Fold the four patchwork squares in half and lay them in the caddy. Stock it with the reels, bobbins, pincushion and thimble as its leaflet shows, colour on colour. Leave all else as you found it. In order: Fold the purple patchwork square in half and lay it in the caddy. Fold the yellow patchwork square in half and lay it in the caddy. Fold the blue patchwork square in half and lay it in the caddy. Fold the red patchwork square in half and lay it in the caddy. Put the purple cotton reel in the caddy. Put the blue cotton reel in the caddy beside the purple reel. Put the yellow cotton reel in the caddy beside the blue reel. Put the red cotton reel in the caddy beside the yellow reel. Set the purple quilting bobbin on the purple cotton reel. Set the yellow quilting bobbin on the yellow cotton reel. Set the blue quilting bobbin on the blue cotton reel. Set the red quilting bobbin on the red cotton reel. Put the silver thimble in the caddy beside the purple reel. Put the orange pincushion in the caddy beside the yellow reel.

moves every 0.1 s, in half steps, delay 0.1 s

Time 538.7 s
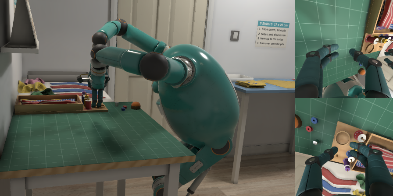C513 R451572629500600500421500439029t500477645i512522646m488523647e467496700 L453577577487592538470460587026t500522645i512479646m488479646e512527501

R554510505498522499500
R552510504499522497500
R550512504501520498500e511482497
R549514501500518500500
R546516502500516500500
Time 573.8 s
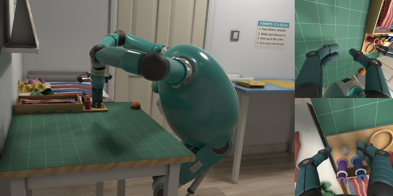C513 R442591652500600500519500402063t500459646i512539647m488540647e464514721 L453578577487592538470460587026t500522645i512479646m488479646e512527501

R500476500
R500466500e507478499
R500462500
R501464498
R511470497
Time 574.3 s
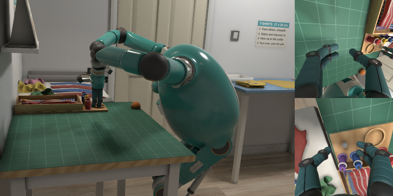C513 R442582651500600499519499402063t500459646i512539647m488540647e466509721 L453578577487592538470460587026t500522645i512479646m488479646e512527501

R527476496500496500500
R544482494500492500500
R552488491500490500500
R555494490500490500500e506486501
R552498491501492498500e505486496
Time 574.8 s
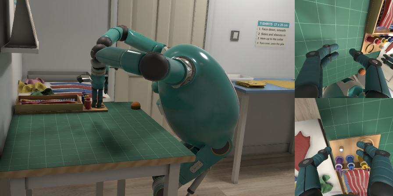C513 R454578650499600499526500403063t500459646i512539647m488540647e468506722 L453578577487592538470460587026t500522645i512479646m488479646e512527501

R548500491501492498500e503488495
R548502491500490500500
R549502492500490500500
R549502492500490500500
R548502491500490500500
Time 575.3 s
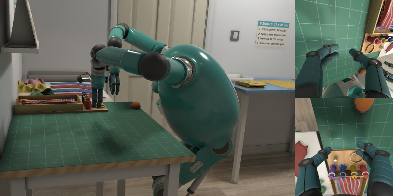C513 R467578647499600500535500406063t500459646i512539647m488540647e468503721 L453578577487592538470460587026t500522645i512479646m488479646e512527501

R548502491501490498500
R549502492499490497500
R549502492498492499500e501488485
R547502493500492500500e500486482
R545504492500492500500e498492478
